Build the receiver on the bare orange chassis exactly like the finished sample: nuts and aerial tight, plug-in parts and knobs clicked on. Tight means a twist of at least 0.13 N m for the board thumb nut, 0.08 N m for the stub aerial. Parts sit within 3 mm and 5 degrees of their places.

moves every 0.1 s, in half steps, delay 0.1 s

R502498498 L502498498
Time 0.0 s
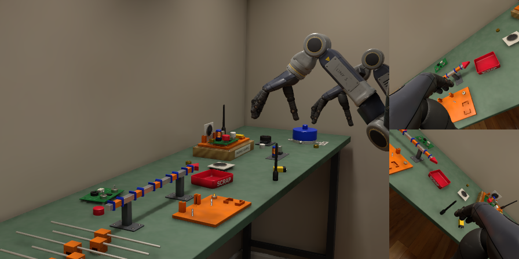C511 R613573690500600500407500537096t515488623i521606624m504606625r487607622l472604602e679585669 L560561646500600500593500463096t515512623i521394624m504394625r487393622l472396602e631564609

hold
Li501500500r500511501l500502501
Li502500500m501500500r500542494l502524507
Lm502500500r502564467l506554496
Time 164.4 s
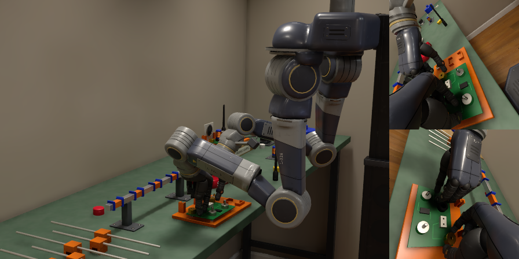C511 R513620631500600500414500449015t516525624i516566625m507544570r490542562l479540556e600593677 L506620607500600501463501407003t513466624i516440625m506456574r490460566l479461560e555599553

Rt500500501
Rt500501500m500500502r500499501l500499501 Lt502505501
Rt499501500i499501500m499500502r500498503l500500502
Rt499501500m499500502r500498503l500500502 Lt503506502i499495502
Rt499504500i500496500m499499503r500499503l500499502
Rm500499503
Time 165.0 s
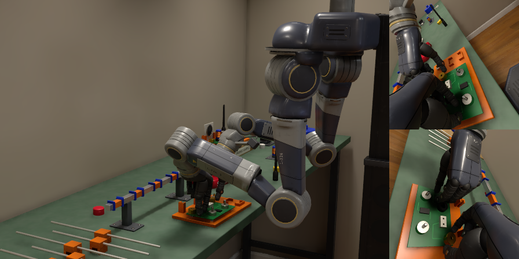C511 R513620632500600500414500449014t515527624i515566625m506544572r490540565l479540559e600593677 L506620607500600501463501407003t513466624i516441625m506456574r490460566l479461560e555599553

Rt500505500 Lt504505502
Rt500499500i500496500 Li499493501
Rt500501500i500499500
Rt500506498i500495498m500500499r500501499l500500499 Lt505506501
Rt501508498i501494498m500500497r500500497l501500497
Rt501507499i501496499 Lt506508501
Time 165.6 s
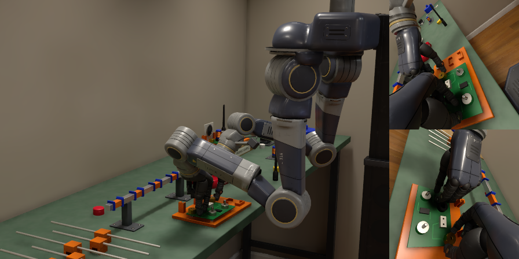C511 R513620632500600500414500449009t515529624i515562625m506543574r490540565l479539558e600593677 L506620607499600501463501407002t513466624i516440625m506456574r490460566l479461560e555599553

Ri501495499m500500497r500500497 Lt506507502
Rt500506499m500500497r500500497l500500498 Lt506507502
Rt500507498m500500497l500501498 Li498493502
Rm500500497r500500497l500501498
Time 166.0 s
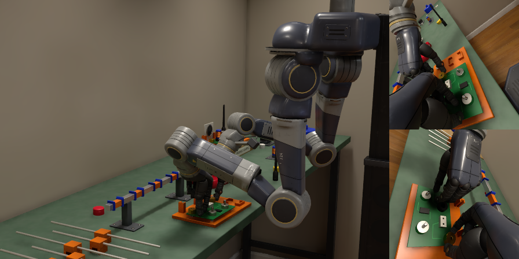C511 R513620632500600500414500449009t515529624i516562625m506544569r491540561l479539555e600593677 L506620606499600501463501407004t516467624i516440625m506456574r490460566l479461560e555599553

Ri501494498m500500497l500501498
Rm500500497r499501498l500501498 Lt503505502
Rm500500497r499501498
Rt501508498l500501499 Lt501504501
Ri500493498m500501498r500501498l500501499
Rm500501498l500501499 Lt499504501
Rt501509498i501493498 Lt498503501
Rr500501499l500500499
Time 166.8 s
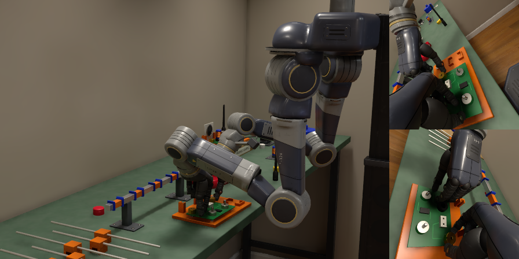C511 R513620632500600500414500449009t515530624i516562625m507545563r490542557l478542551e600593677 L506620606500600501463500407005t518468625i515439626m506456574r490460566l479461560e555599553

Lt497503501
Ri501492498m500500499r500501499 Li499495501
Rt501510498r500501499 Lt496502500
Lt495502500
Rt501510497
Ri501491497 Lt494502500
Rt501508498i501492498m500500501r500500501l500500501
Rt500496500i500503500m500500502r500499502 Lt493501500
Rt499495500i501505500m500500503r500499503l500499502 Lt493500500
Rt494497500i506504500m500500503l501499502 Lt494500500
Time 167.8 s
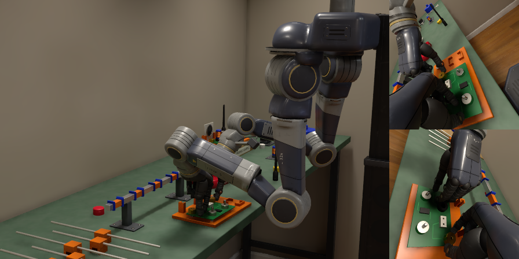C511 R513620631500600500414500449012t515527624i516564625m507544564r490542558l478541552e600593677 L506620606500600501463501407005t515468624i515439626m506456574r490460566l479461560e555599553

Rt489501500i511499500m500500503r500500502l501499502 Lt495500500
Rt486506500i513495500
Rt490508500i509493500r500500502l500500501 Li499496501
Rt498509500i502491499m500500501l500500501
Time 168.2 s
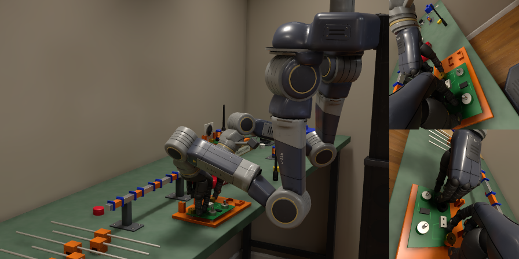C511 R512620632500600500414500449008t501530624i529562625m507544567r490542560l478540554e600593677 L506620606500600501463501407004t512467624i515439625m506456574r490460566l479461560e555599553

Rt507512499i496487497 Lt500501500
Rt511513499i493485496m500500501l500500501
Rt511507499i494488496 Lt501500500
Rt511506499i495490496m500500501r500500501
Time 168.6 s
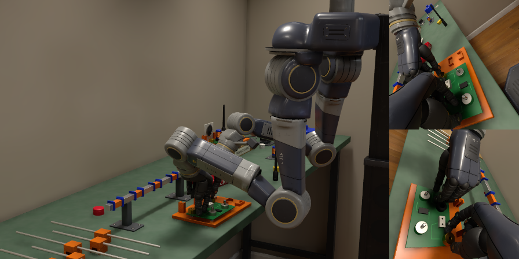C511 R512620632500600500414500449000t503537624i527557626m507544568r490542561l478540555e600593677 L506620606500600501463501407004t512467624i516440625m506456574r490460566l479461560e555599553

Ri495490496 Lt502500501
Rt512507498i495490495 Lt503500501
Rt512508498i494489495l501500501
Rt513509497i494489495 Lt504500500
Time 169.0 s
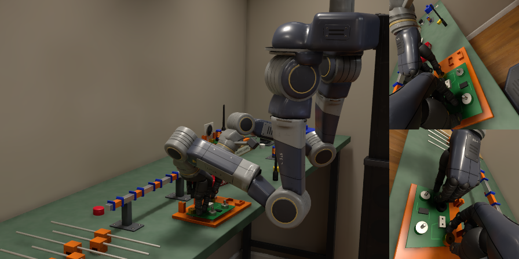C511 R512620632500600500414500449002t506535624i524559625m507544569r490542562l478540556e600593677 L506620606500600501463501407004t512467624i515439625m506456574r490460566l479461560e555599553

Rt513510496 Lt505500500
Rt513511496i496488495m500500501
Lt506499501
Rt506497501i498502500
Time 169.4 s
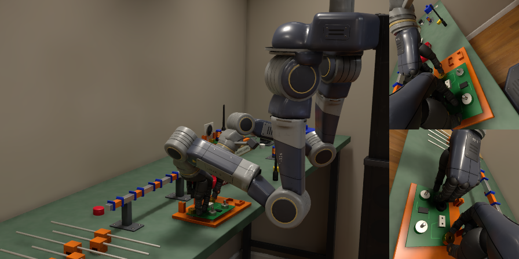C511 R512620632500600500414500449006t513531624i516560625m507544569r490542562l479540556e600593677 L506620606500600501463501407004t512467624i516440625m506456574r490460566l479461560e555599553

Rt504495500i500505500 Lt507499500
Rt503494500i500505500 Lt507499500
Rt498496500i502504500 Lt508499500
Rt490500500i508500500
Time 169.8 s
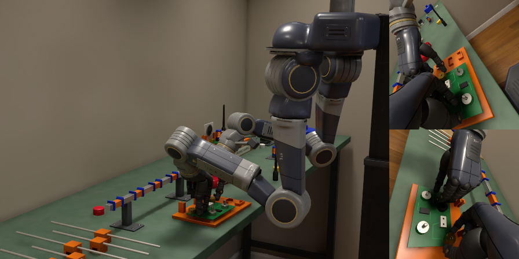C511 R513620631500600500414500449014t516526624i516566625m507544570r490542562l479540556e600593677 L506620606499600501463501407003t515466624i516440625m506456574r490460566l479461560e555599553

Rt485504500i513496500
Rt486507500i513493500 Lt504501501
Rt494509500i506492500 Lt503501501
Rt503512499i498489498 Lt502501501
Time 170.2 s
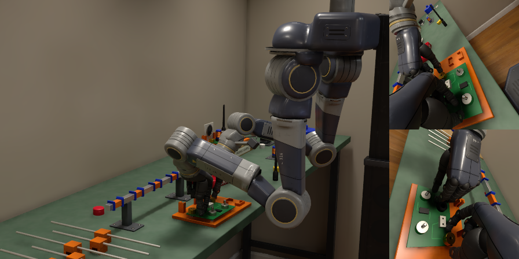C511 R512620632500600500414500449006t500531625i529560625m507544570r490542562l479540556e600593677 L506620606500600501463501407002t518465624i516440625m506456574r490460566l479461560e555599553

Rt511514498i494486496 Lt501502501
Rt513509499i494488496 Lt500503501
hold
Ri494490496 Lt499504500
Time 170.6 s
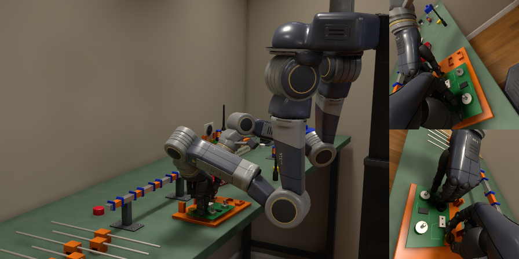C511 R512620632500600500414500449000t504537624i527557625m507544570r490542562l479540556e600593677 L506620606500600501463501407002t518465624i515439625m506456574r490460566l479461560e555599553

Rt511506498 Lt498504500
Rt512507498i494489495
Rt513508497i494489495 L501524496t497504501
Rt513509497 Lt496503501
